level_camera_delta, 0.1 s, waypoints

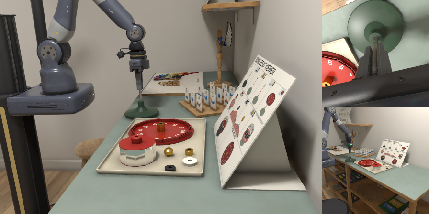R -103 273 1264, 0 100 0, 17 0 99, 10. Base. Camera 398, -1 28 96, 100 5 0

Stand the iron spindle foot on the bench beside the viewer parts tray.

R499506500500500500490 B500500500
